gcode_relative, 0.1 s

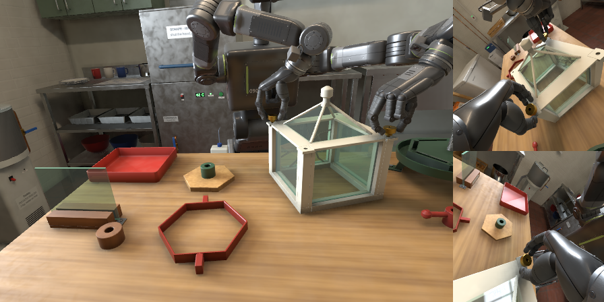R 439 -37 189, 0 0 -100, -59 -81 0, 31, tips 15 24 125, 24 69 125, 7 70 126, -10 40 66, -21 39 59. L 613 193 188, -1 0 -100, 3 100 -1, 30, tips 15 -24 124, 24 -69 125, 6 -69 125, -10 -40 66, -21 -39 60. Base. Camera 1163 -196 399, -92 3 -39, 6 100 -7

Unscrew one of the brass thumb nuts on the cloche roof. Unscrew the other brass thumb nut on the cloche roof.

T1 G91 G1 X0.0 Y0.4 Z-0.1 A0.1 B-0.1 C0.7 S20.3
T1 M100 (thumb) -0.1 3.1 0.0
T1 M100 (index) 0.0 -2.5 0.0
T1 M100 (middle) 0.0 -3.0 0.0
T2 G91 G1 X0.0 Y0.0 Z0.0 A0.1 B-0.1 C0.7 S22.8
T2 M100 (thumb) -0.1 -2.1 0.5
T2 M100 (index) 0.0 2.0 0.5
T2 M100 (middle) 0.0 2.1 0.5
